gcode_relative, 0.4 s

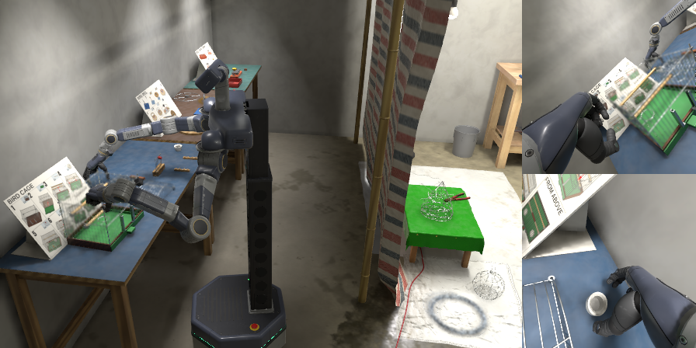R 690 -280 68, -7 -3 -100, 95 30 -7, 75, tips 15 2 124, 24 92 125, 6 92 125, -10 40 67, -21 39 60. L 521 319 258, 31 -28 -91, -67 61 -42, 9, tips 18 -30 106, 18 -65 107, 6 -43 74, -10 -41 66, -22 -39 59. Base. Camera 32 1897 1185, -7 -89 -46, -100 9 -1

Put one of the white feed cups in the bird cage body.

T1 G91 G1 X-0.1 Y-0.4 Z-24.4 A0.0 B0.0 C0.0 S75.4
T2 G91 G1 X0.0 Y0.0 Z0.0 A0.0 B0.0 C0.0 S9.5
